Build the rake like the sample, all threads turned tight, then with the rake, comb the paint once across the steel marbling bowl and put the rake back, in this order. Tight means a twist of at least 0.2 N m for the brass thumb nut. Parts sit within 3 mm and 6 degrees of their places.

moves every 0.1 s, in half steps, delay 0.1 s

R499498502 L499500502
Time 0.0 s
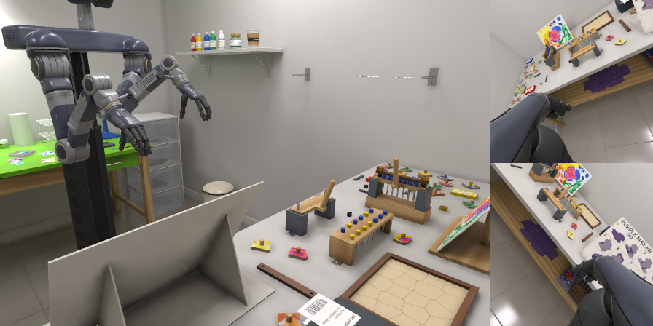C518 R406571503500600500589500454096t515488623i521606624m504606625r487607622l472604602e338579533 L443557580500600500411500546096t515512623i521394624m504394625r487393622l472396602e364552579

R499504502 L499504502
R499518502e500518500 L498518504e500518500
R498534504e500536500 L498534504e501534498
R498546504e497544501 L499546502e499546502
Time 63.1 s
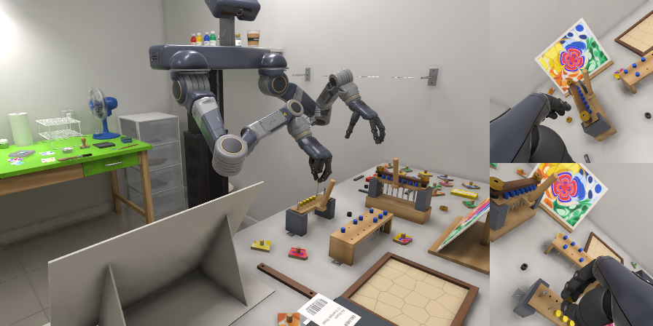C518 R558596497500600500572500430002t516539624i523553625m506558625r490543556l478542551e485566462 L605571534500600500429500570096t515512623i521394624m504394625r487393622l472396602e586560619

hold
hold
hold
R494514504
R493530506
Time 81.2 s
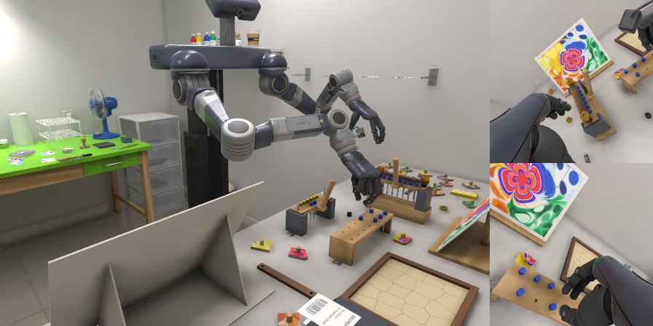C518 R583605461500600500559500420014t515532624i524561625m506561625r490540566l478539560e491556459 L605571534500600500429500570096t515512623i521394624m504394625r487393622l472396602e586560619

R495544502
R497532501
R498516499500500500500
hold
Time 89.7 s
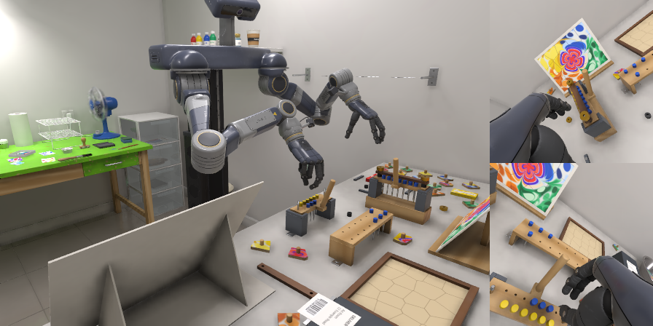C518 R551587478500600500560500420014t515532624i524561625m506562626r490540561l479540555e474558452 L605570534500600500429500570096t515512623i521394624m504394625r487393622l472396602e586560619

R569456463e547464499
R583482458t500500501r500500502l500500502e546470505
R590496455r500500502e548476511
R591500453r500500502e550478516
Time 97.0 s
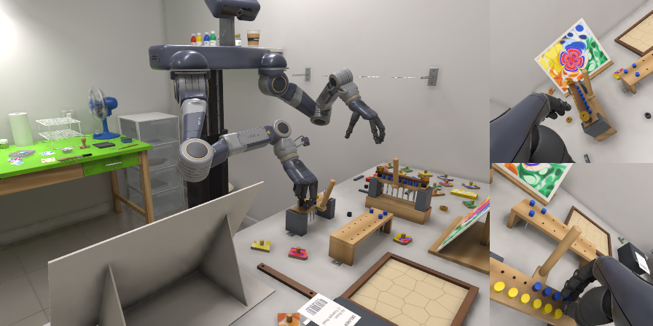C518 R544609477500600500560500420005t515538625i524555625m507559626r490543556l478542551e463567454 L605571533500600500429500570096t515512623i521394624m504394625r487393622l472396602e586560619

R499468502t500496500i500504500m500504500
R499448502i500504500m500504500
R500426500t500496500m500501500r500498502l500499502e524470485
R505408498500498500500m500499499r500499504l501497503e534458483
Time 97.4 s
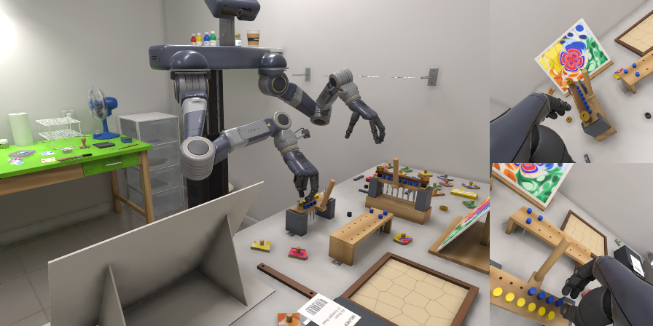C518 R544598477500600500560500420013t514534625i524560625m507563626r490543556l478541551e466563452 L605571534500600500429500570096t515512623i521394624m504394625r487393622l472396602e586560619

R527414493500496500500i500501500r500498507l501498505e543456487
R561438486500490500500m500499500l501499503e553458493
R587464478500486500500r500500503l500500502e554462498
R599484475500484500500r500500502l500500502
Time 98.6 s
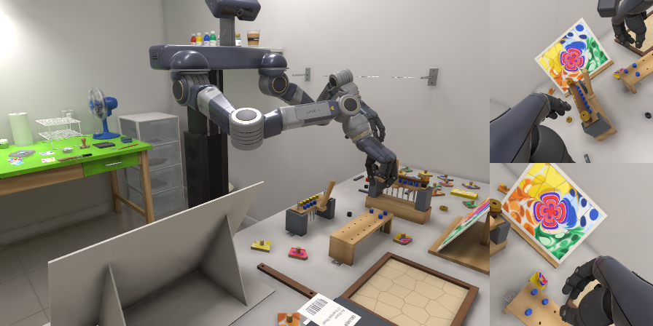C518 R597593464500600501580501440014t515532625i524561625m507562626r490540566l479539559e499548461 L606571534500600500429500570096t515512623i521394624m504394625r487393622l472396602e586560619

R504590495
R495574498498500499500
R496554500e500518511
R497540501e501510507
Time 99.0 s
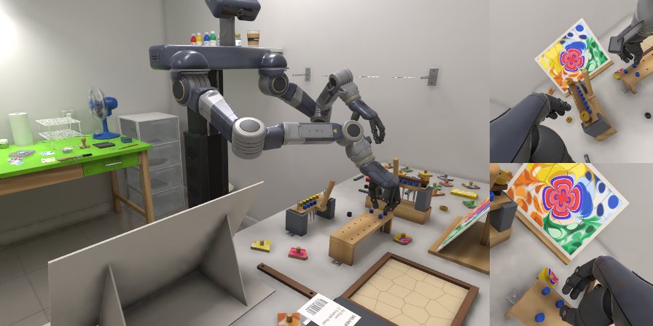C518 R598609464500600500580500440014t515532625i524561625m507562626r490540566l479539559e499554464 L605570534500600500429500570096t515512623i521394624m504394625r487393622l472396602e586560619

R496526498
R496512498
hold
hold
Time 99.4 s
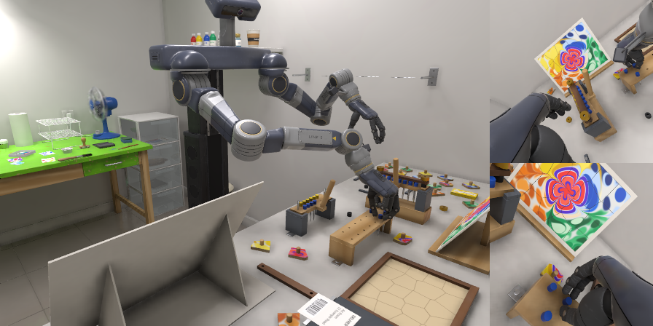C518 R598612463500600500580500440014t515532625i524561625m507562626r490540566l479539559e499556465 L605570534500600500429500570096t515512623i521394624m504394625r487393622l472396602e586560619

Rt500505500i500497501m500495500
Rt500506500i500496501
Rt500506500i500495500m500494500
Ri500493500
Rt500501499i500493499m500499499
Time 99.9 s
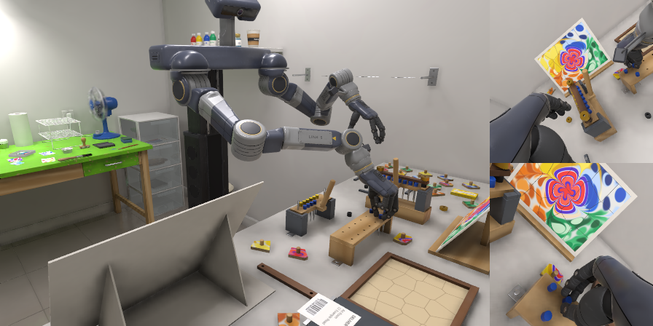C518 R598612463500600500580500440005t515536625i524555626m507557626r490540566l479539559e499556465 L605571534500600500429500570096t515512623i521394624m504394625r487393622l472396602e586560619

Rt501505498i499498499m500497498
Rt501510497i499499499m499495498r500500499l500500499
Rt501512497i499500499m499494498r500500497l501500497
R496496500t501510497i499497499
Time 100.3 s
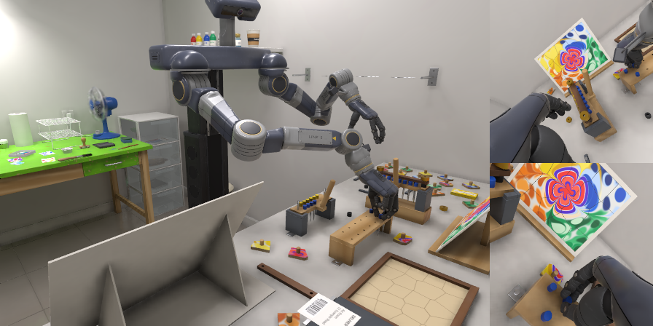C518 R598612463500600500580500440003t515538624i524555626m506557626r490540565l479539558e499556465 L606571534500600500429500570096t515512623i521394624m504394625r487393622l472396602e586560619

R496480500r500500497
R498460499t500508497i499496498r500500497l500500498
R497438501l500500498
R497424501r500500497l500501498
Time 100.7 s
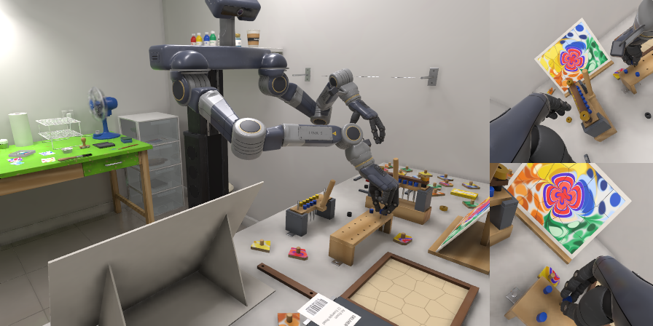C518 R598602463500600500580500440002t515538624i524554625m506557626r490540561l479539555e499553463 L606571534500600500429500570096t515512623i521394624m504394625r487393622l472396602e586560619

R495410502i499497499r500501497l501501498e505460485
R488408508e501458483
R462426520i499498499m500494497r500501498l500501498e486474478
R438450536e468496474
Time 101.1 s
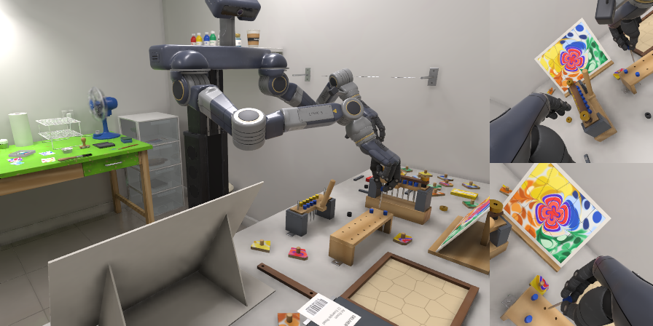C518 R593585467500600500580499440003t515538624i524555625m506557626r490541558l479541552e498546459 L606571534499600500429500570096t515512623i521394624m504394625r487393622l472396602e586560619

R420476545e459512475
R414494549t499510497i499496499m500493497r500501498l500501499e457520478
R413502551t499511497e457522483
R414502553t499511496m500492496e462520487
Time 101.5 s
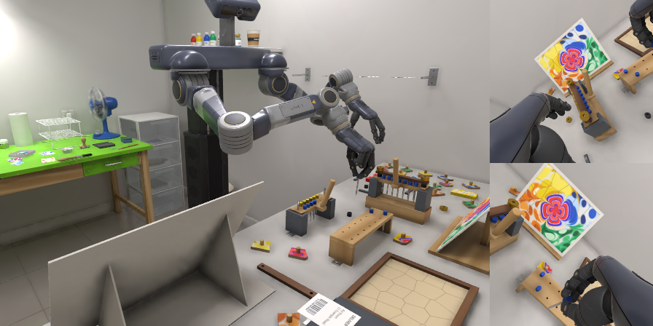C518 R578583476501600500580499440002t515538624i523554625m506557626r490542556l478542551e488549454 L605570534500600500429500570096t515512623i521394624m504394625r487393622l472396602e586560619

R413502553r499501499e465520491
R416504550e468522494
R430520543e470526498
R446538533e473530501
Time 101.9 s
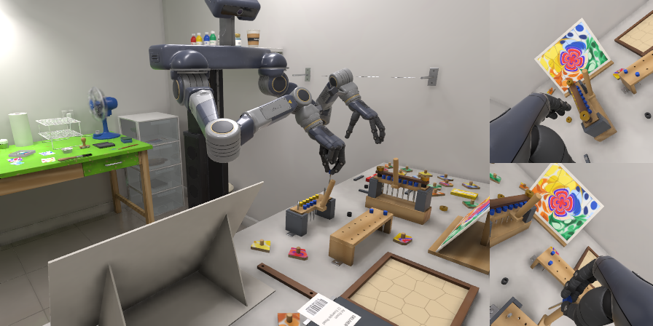C518 R561585486501600500580499440002t515538624i523554625m507557626r490542556l478542551e481554452 L605570534500600500429500570096t515512623i521394624m504394625r487393622l472396602e586560619

R470546517t499510497i500497499m499493497r500501500e479526504
R489540506t499508498i500498500m499494498
R497524501i500498499m500494497
R497508501
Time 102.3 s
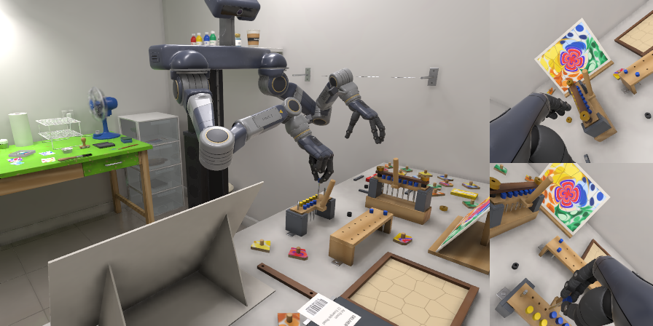C518 R557593488500600500580500440003t515538625i524554625m506557626r490543556l478542551e477558453 L605571534500600500429500570096t515512623i521394624m504394625r487393622l472396602e586560619

Rm500493497
hold
hold
R497502501
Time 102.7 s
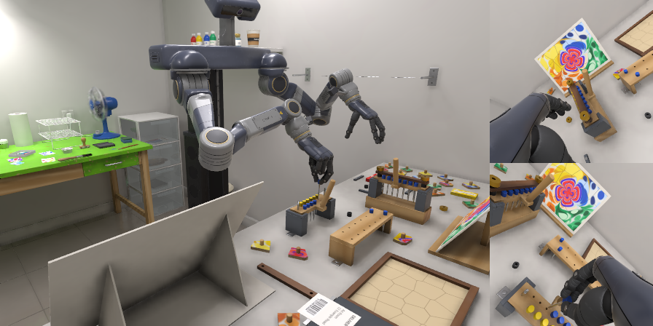C518 R557593488500600500580500440003t515538625i524554625m507557626r490543556l478542551e477559453 L605571534500600500429500570096t515512623i521394624m504394625r487393622l472396602e586560619

R497504501
R496508500
R496508500
R498508499
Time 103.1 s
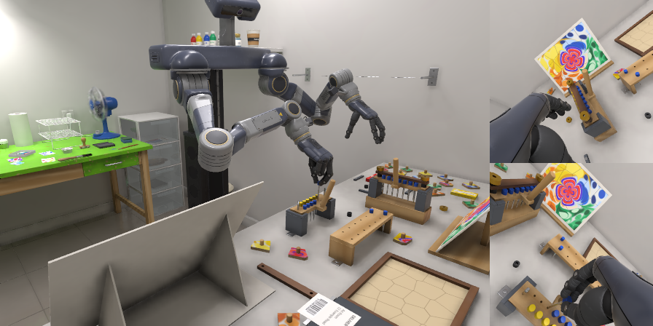C518 R557595488500600500580500440003t515538625i524554625m506557626r490543556l478542551e477559454 L605571534500600500429500570096t515512623i521394624m504394625r487393622l472396602e586560619

R498510499
R497506501
hold
Rt498508497i499499500
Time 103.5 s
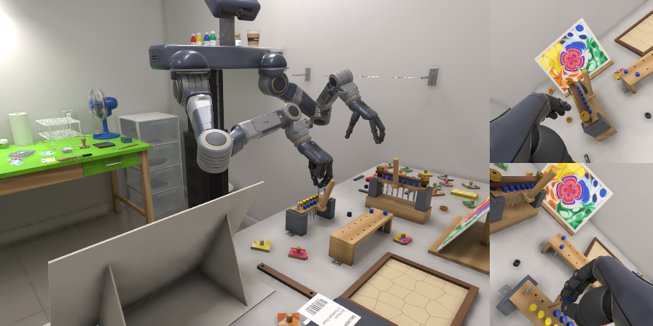C518 R557596488500600500580500440003t515538625i524554625m506557626r490543556l478542551e476560454 L605571534500600500429500570096t515512623i521394624m504394625r487393622l472396602e586560619

hold
R497502501
R497514503
R496530505
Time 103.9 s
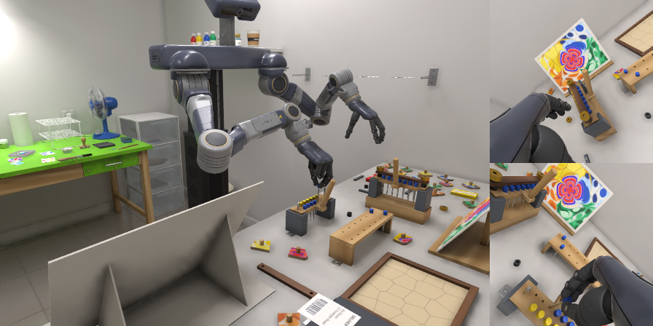C518 R557599489500600500580500440003t514538624i524554625m506557626r490543556l478542551e476561454 L605571534500600500429500570096t515512623i521394624m504394625r487393622l472396602e586560619

R495542506
R496546505e489516506
R497540503e491510505
R497530501e494510504
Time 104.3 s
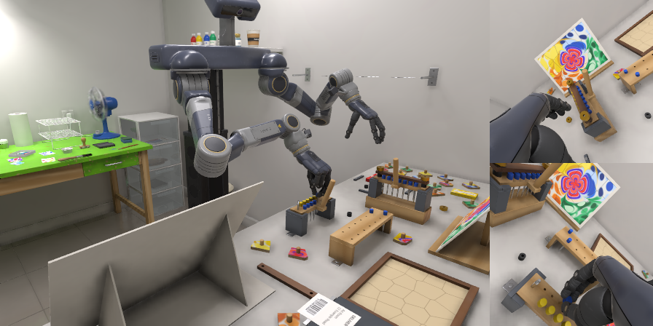C518 R556607489500600500580500440003t514538624i524554625m506557626r490543556l478542551e474564456 L605570534500600500429500570096t515512623i521394624m504394625r487393622l472396602e586560619

R497518503t500509497m499492496
Rt500510496i500498499m499491495
Rt500511496i499497499
hold
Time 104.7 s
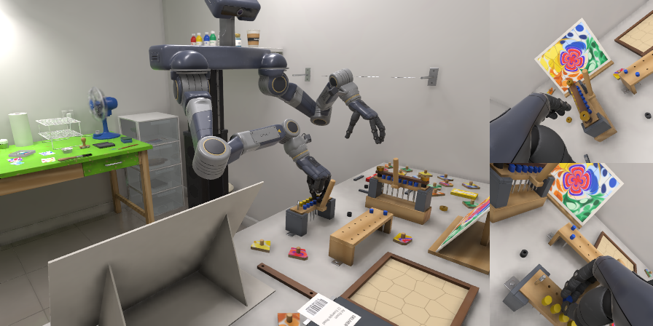C518 R556609489500600500580500440002t514539624i524554625m506557626r490543556l478542551e473565456 L605571534500600500429500570096t515512623i521394624m504394625r487393622l472396602e586560619

R497498501t499510497m500491496
Rt500505498i500499499m500496498
R497496501t500499500i501500500m500500501
R497490501t500498500i500502500m500502500
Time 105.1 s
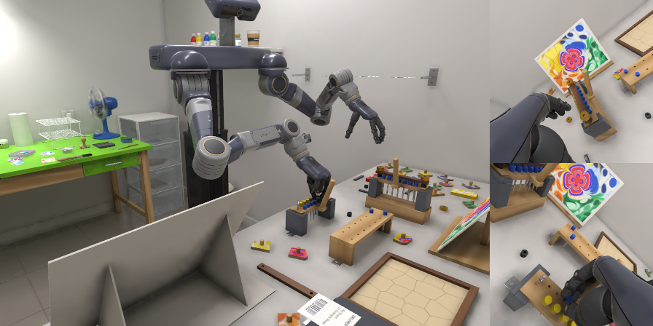C518 R556609489500600500580500440003t514538624i524555625m506558626r490543556l478542551e473565456 L605571534500600500429500570096t515512623i521394624m504394625r487393622l472396602e586560619

R497484501t500497500i500503500m500503500
R497468501t500496500i500504500m500504499
R498448499
R501428498i500503500m500501500r500498502l500499502e521468488
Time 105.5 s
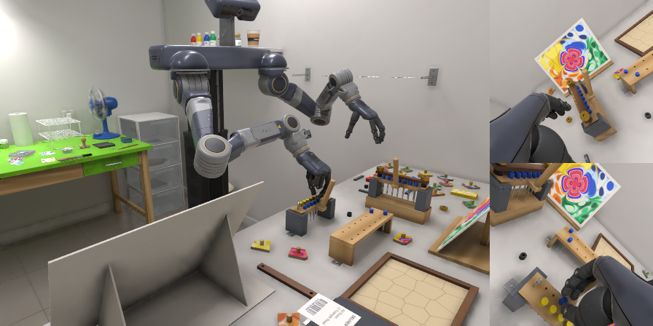C518 R556601490500600500580500440012t514534624i524559625m506563625r490543556l478542551e475563455 L605570534500600500429500570096t515512623i521394624m504394625r487393622l472396602e586560619

R503410497r500498504l501498503e529456485
R525414489500502500500t501499500r500498507l501498505e539454491
R555434476500506500500i500501500l500499503e550458501
R579462466500508500500e555464510
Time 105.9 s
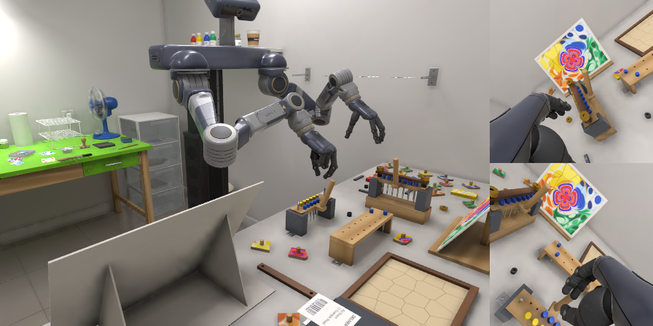C518 R565584486500600500578500438014t515533624i524561625m506562626r490541563l478539556e483554454 L605571534500600500429500570096t515512623i521394624m504394625r487393622l472396602e586560619

R591484460500508500500r500500502l500500502e553472518
R594498457500510500500r500500502e553478524
R594504457499510497500r500500502e556478527
R585524462499508497500r500500502l501500502e548490530
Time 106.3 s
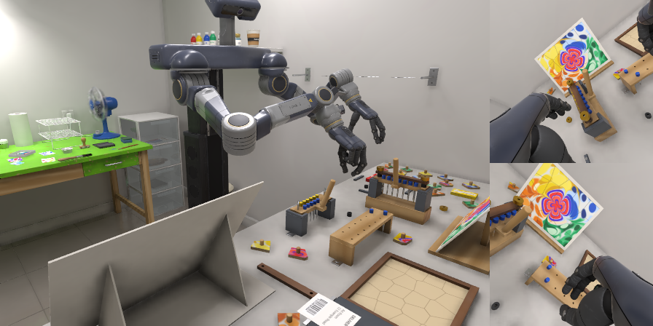C518 R583584478499600500574501433014t515533624i524561625m506562626r490541565l478539558e496548458 L606571534500600500429500570096t515512623i521394624m504394625r487393622l472396602e586560619

R572552467499508497500e538504533
R546578477e523518528
R519592487
R502586495
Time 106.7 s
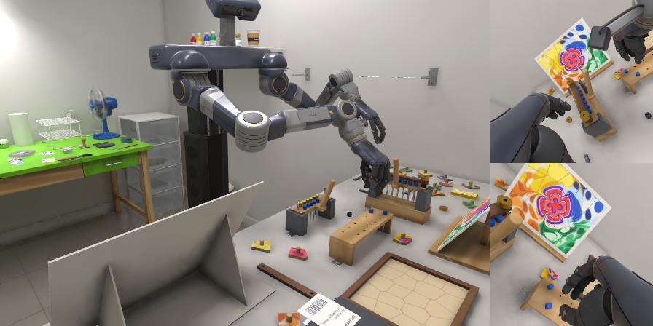C518 R595599473499600500572501431014t515533624i524561625m506562626r490541566l479539559e501551464 L606571534500600500429500570096t515512623i521394624m504394625r487393622l472396602e586560619

R496570500
R496550500
R496538500
R497524501
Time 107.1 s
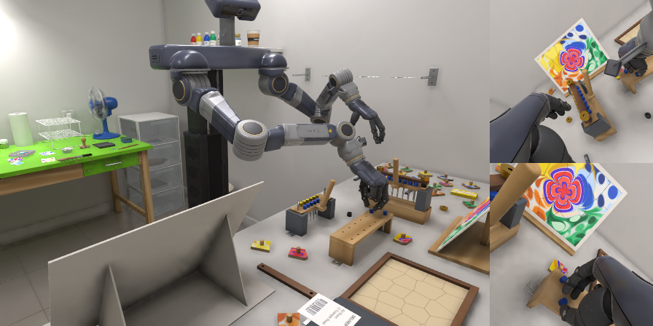C518 R595611473500600500572500431014t515533624i524561625m506562626r490541566l479539559e500557467 L605570534500600500429500570096t515512623i521394624m504394625r487393622l472396602e586560619

hold
hold
Rm501498499
Rt500504500i500495500m501494499
hold
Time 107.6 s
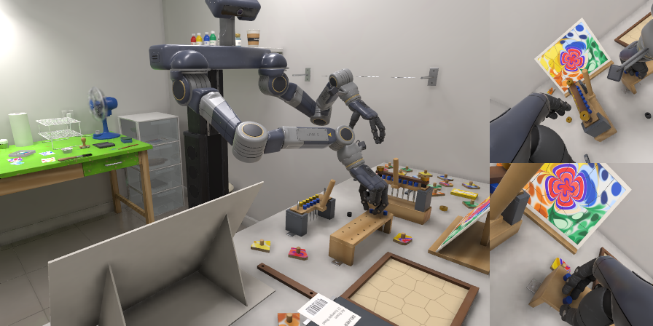C518 R595612473500600500572500431012t515533624i524560625m507560625r490541566l479539559e500557467 L605571534500600500429500570096t515512623i521394624m504394625r487393622l472396602e586560619

Ri500495500m500495500
Rt500499500i499495500m500501500
Ri500495500
Ri500495500
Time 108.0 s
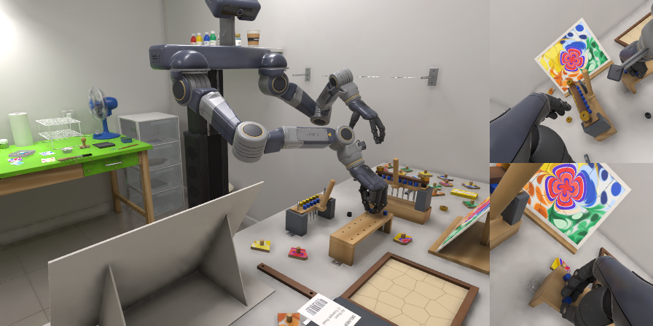C518 R595612473500600500572500431007t515535624i524555626m507558625r490541566l479539559e500557467 L605571534500600500429500570096t515512623i521394624m504394625r487393622l472396602e586560619

Rt500505499i499499499m499497499r500500499
Rt500507499i499499499m499495499r500500497l500500498
R498488499t500506499i499500499
R498468499i500499499r500500497l501500497
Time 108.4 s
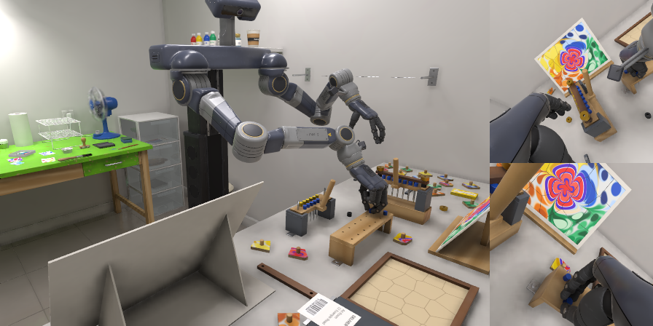C518 R595612473500600500572500431004t515536624i523553625m506557625r490541564l479539558e500557467 L605571534500600500429500570096t515512623i521394624m504394625r487393622l472396602e586560619

R496444498t500506498i499498499m500495498r500500497e505476489
R496426500l501501498e507466485
R495412502t500507498m500494498r500500497l500500498e508462486
R491404505l500500498e508460486
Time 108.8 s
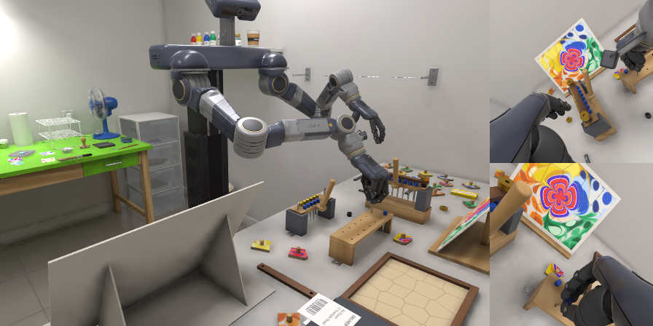C518 R595597473500600500572499431003t515537624i523552625m506557626r490541561l479540555e501551464 L605571534500600500429500570096t515512623i521394624m504394625r487393622l472396602e586560619

R469418515i500498499r500501497l500500498e497472483
R440444530t500508497m500494497l500501498e479490478
R420472541t500509497i500497499m500493497r500501497l500501498e467506476
R411490546t500510496m500492496e463518479
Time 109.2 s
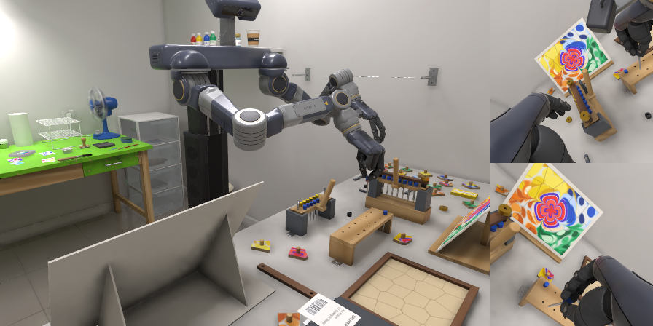C518 R584584479501600499572499431002t516537624i523552624m506557626r490541558l478541552e497548459 L606571534499600500429500570096t515512623i521394624m504394625r487393622l472396602e586560619

R408498548t499510497r500501498l500501499e464522484
R406502548l500501499e465522486
R417514542r499501499
R433532536
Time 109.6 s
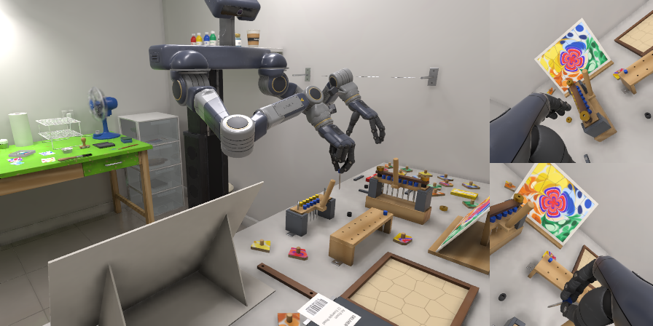C518 R567584487501600499572499431002t515537624i523551624m507557626r490542556l478542551e489553456 L605570534500600500429500570096t515512623i521394624m504394625r487393622l472396602e586560619

R456544524
R480546511
R495534502
R498514499i499499500m499492496r500501500
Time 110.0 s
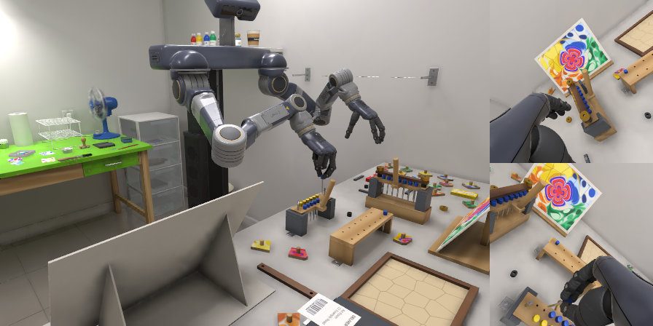C518 R560592491500600500572499431002t515537624i523551624m507557626r489542556l478542551e485559457 L605570534500600500429500570096t515512623i521394624m504394625r487393622l472396602e586560619

hold
hold
R494500499
R492500499
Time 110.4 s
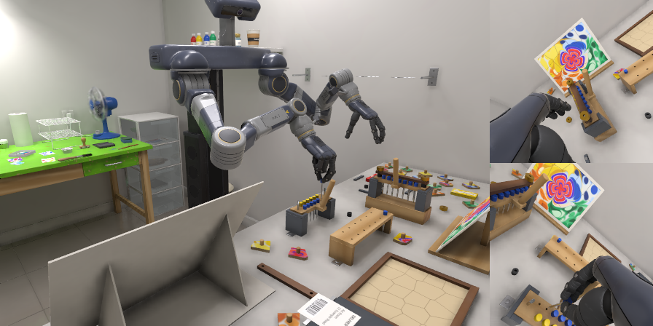C518 R560593491500600500572500431002t515537624i523552625m506557626r490543556l478542551e484559457 L605571534500600500429500570096t515512623i521394624m504394625r487393622l472396602e586560619

R494502499
R496504500
R497506501e501496498
R498508499
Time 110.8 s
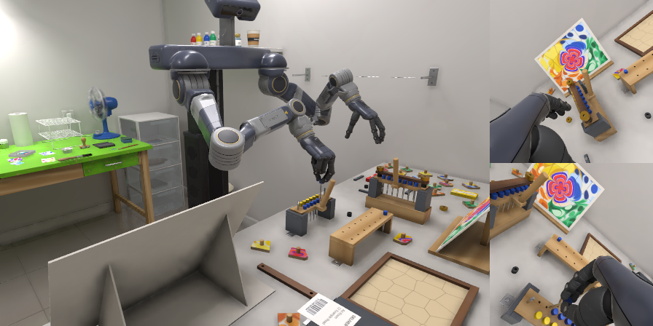C518 R559595491500600500572500431002t515537624i523552625m506557626r490543556l478542551e484559457 L605571534500600500429500570096t515512623i521394624m504394625r487393622l472396602e586560619

R498508499
R497508501
R497506501
hold
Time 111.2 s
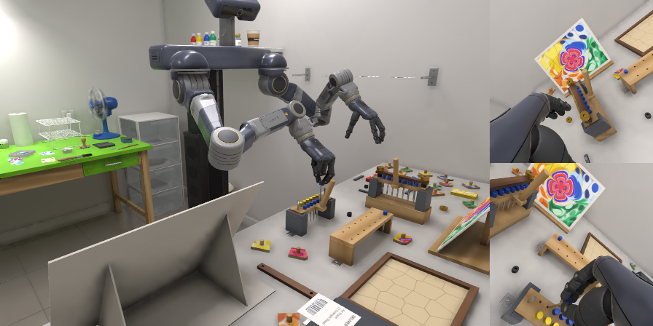C518 R559596491500600500572499431002t515537624i523551625m506556625r490543556l478542551e484559457 L605570534500600500429500570096t515512623i521394624m504394625r487393622l472396602e586560619

hold
R497496501
R497486501t498510496i500499499m499492496
hold
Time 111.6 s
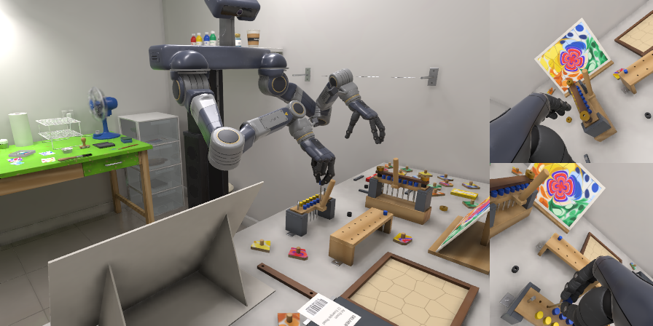C518 R559595491500600500572500431002t515537624i523552625m506556625r490543556l478542551e484559457 L606571534499600500429500570096t515512623i521394624m504394625r487393622l472396602e586560619

R497494501
hold
R496498500
hold
R498502499
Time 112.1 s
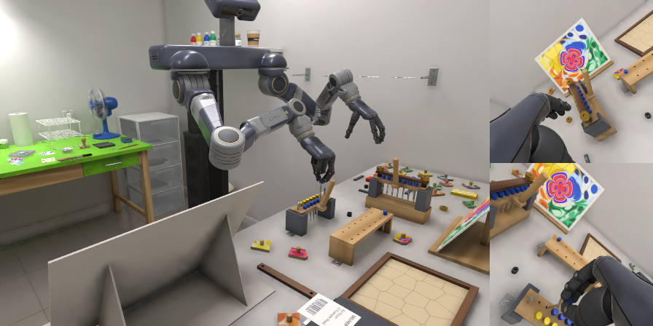C518 R559594491500600500572500431002t515537624i523552624m505556625r490543556l478542551e484559457 L605570534500600500429500570096t515512623i521394624m504394625r487393622l472396602e586560619

R500504500
R500506500
R500508500
R498508499
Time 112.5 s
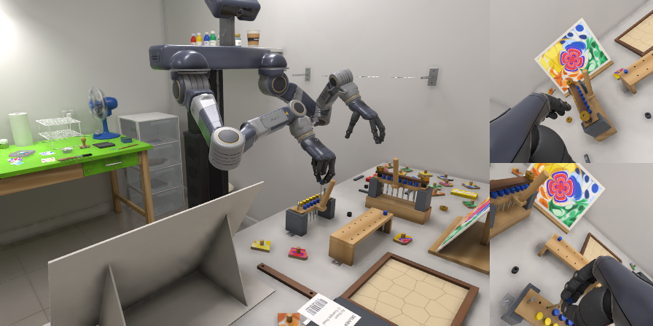C518 R560596491500600500572500431002t515537624i523552624m505556625r490543556l478542551e484559457 L605571534500600500429500570096t515512623i521394624m504394625r487393622l472396602e586560619

R497508501
Rt497510497m500491495
hold
hold
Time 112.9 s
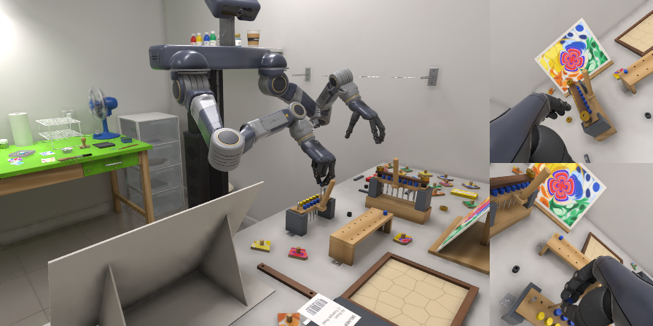C518 R560597491500600500572500431002t514537624i523551624m505556625r490543556l478542551e484560457 L605571534500600500429500570096t515512623i521394624m504394625r487393622l472396602e586560619

R497514503
R498530505
R498542504e493512506
R499546502e491512505
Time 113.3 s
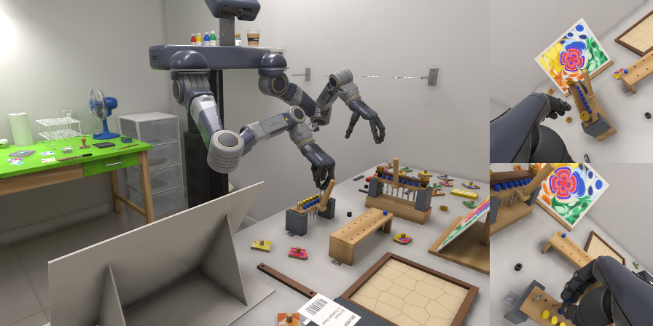C518 R560602492500600500572500431002t514537624i523551624m505556625r490543556l478542551e483562458 L605570534500600500429500570096t515512623i521394624m504394625r487393622l472396602e586560619

R497542501e491514505
R497532501
R496516500
R496504500
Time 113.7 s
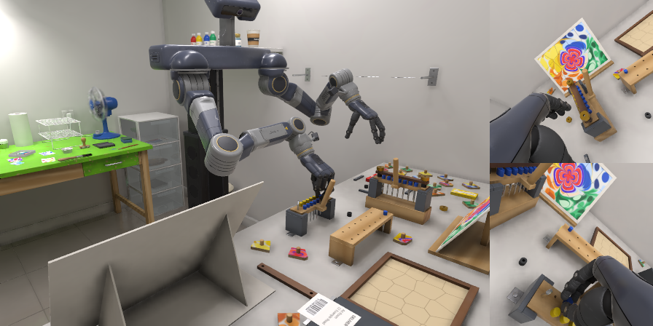C518 R560609492500600500572500431002t514537624i523551624m505557625r490543556l478542551e481565459 L606571534500600500429500570096t515512623i521394624m504394625r487393622l472396602e586560619

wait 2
Rt499505498i500500501m500495498
R498496499t500499500i500499500m500499500
R498490499t500498500i500501500m500501500
R497482501t500497500i500503499m500503500
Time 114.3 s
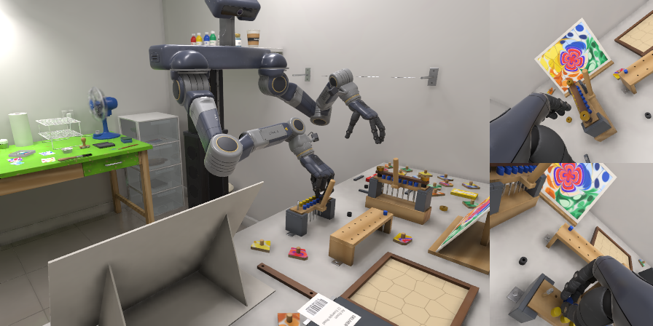C518 R560608492500600500572500431004t515535624i523551624m505558625r490543556l478542551e482564459 L606571534500600500429500570096t515512623i521394624m504394625r487393622l472396602e586560619

R497464501t500497500i500505500m500503500
R497444501t500498500
R498422499i500505501r500499502l500499501e522466490
R506410496i500504501r500498506l501498505e527456488
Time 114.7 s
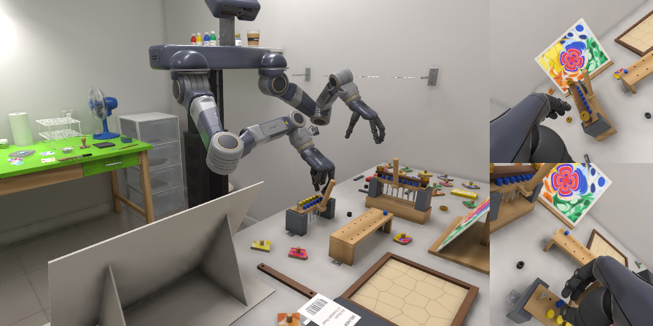C518 R560600492500600500572500430010t515533624i523556624m506560625r490543556l478542551e484560457 L605570534500600500429500570096t515512623i521394624m504394625r487393622l472396602e586560619

R530420483500496500500i500504501m501501500r500499504l500499504e530454492
R555440470500492500500r501497504l501498504e530458496
R575466459500490500500r500498504l501498503e529466500
R585486453500490500500l501499503e528474506
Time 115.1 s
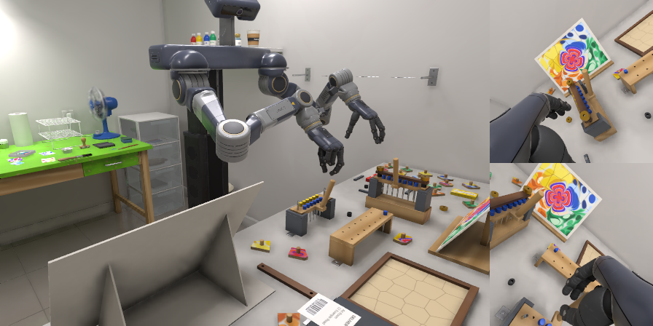C518 R571584486500600500575500434013t515533624i523560625m506561625r490540563l479539556e491551456 L605571534500600500429500570096t515512623i521394624m504394625r487393622l472396602e586560619

R590498451501488498500r500500502e530478511
R589500453501488498500r500501502l500500501e533480515
R588504452499488497500l500500501e537480519
R585514453499488497500
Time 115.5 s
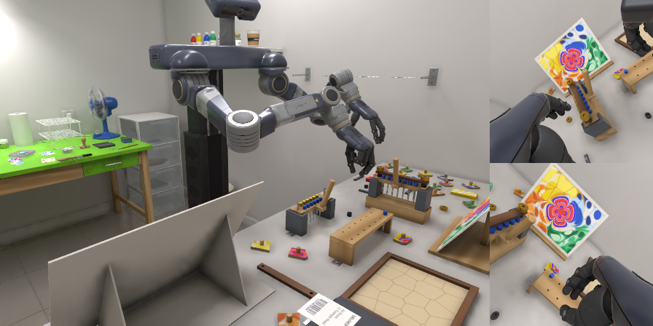C518 R591584476499600500581501441013t515533624i523560626m506561625r490540565l479538559e499546460 L605571534500600500429500570096t515512623i521394624m504394625r487393622l472396602e586560619

R572540458499490497500l500501501
R554566467499492497500
R528586482
R508590493e503532519
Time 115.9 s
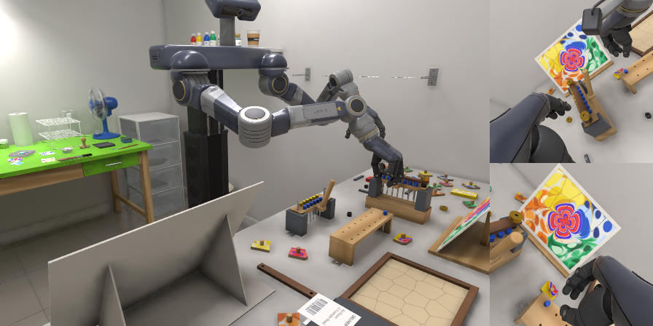C518 R604596469500600500584500446013t515533624i523561626m506561625r490540566l478539559e504549466 L606571534500600500429500570096t515512623i521394624m504394625r487393622l472396602e586560619

R498578499
R496556500
R496542500
R496532500500500500500
